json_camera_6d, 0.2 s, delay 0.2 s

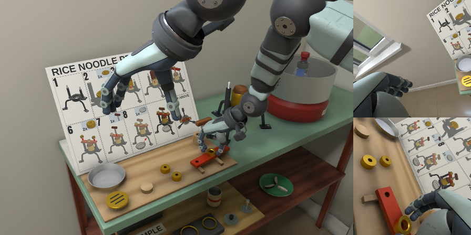R 101 95 904, -2 86 52, -88 -27 40, 31, tips 13 17 104, 20 61 105, 5 62 105, -8 34 56. L -48 -14 461, -2 86 51, 95 18 -27, 81, tips 13 10 103, 18 -89 104, 3 -89 105, -11 -90 102. Base. Camera 582, 2 -86 -52
{"right": {"position": [0.101, 0.095, 0.904], "rotation": [-0.480, 0.442, -0.758, -0.877, -0.266, 0.400], "gripper": 0.031, "thumb": [0.013, 0.017, 0.104], "index": [0.020, 0.061, 0.105], "middle": [0.005, 0.062, 0.105], "ring": [-0.008, 0.034, 0.056]}, "left": {"position": [-0.048, -0.014, 0.461], "rotation": [0.320, -0.482, 0.816, 0.947, 0.179, -0.266], "gripper": 0.081, "thumb": [0.013, 0.010, 0.103], "index": [0.018, -0.089, 0.104], "middle": [0.003, -0.089, 0.105], "ring": [-0.011, -0.090, 0.102]}, "base": [0.000, 0.000, 0.000]}

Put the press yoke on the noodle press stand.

{"right": {"position": [0.102, 0.098, 0.905], "rotation": [-0.480, 0.442, -0.758, -0.877, -0.266, 0.400], "gripper": 0.019, "thumb": [0.013, 0.022, 0.104], "index": [0.020, 0.053, 0.105], "middle": [0.005, 0.055, 0.105], "ring": [-0.008, 0.034, 0.055]}, "left": {"position": [-0.048, -0.014, 0.461], "rotation": [0.320, -0.483, 0.815, 0.947, 0.180, -0.265], "gripper": 0.081, "thumb": [0.013, 0.010, 0.103], "index": [0.018, -0.089, 0.104], "middle": [0.003, -0.089, 0.105], "ring": [-0.011, -0.090, 0.102]}, "base": [0.000, 0.000, 0.000]}
